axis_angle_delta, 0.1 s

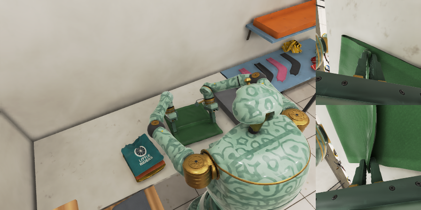R 431 -134 830, -60 7 -80, 79 -8 -60, 11. L 483 126 832, -59 6 -81, 80 -8 -59, 10. Base. Camera -164 470 1914, 62 -24 -75, -42 -90 -6

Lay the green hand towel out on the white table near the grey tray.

right position: 0.0 0.0 0.0; gripper: 1.9
left position: 0.1 0.0 0.0; gripper: 0.7
base: 0.0 0.0 0.0
